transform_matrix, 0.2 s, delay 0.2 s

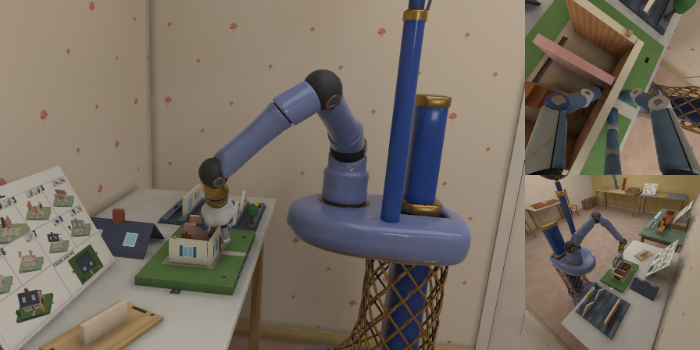R 407 198 65, 4 -54 -84, -100 -4 -2, 30, tips 0 -28 146, 17 11 146, -17 10 146. Base. Camera 157 1310 522, 12 -96 -24, -99 -14 5
matrix: 0.028 -0.999 0.037 0.407 -0.842 -0.044 -0.538 0.198 0.539 -0.016 -0.842 0.065; gripper: 0.030; thumb: 0.000 -0.028 0.146; index: 0.017 0.011 0.146; middle: -0.017 0.010 0.146
base: 0.000 0.000 0.000

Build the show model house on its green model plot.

matrix: -0.028 -0.999 0.045 0.410 -0.845 0.000 -0.535 0.195 0.534 -0.052 -0.844 0.114; gripper: 0.043; thumb: 0.000 -0.031 0.147; index: 0.025 0.015 0.147; middle: -0.025 0.014 0.147
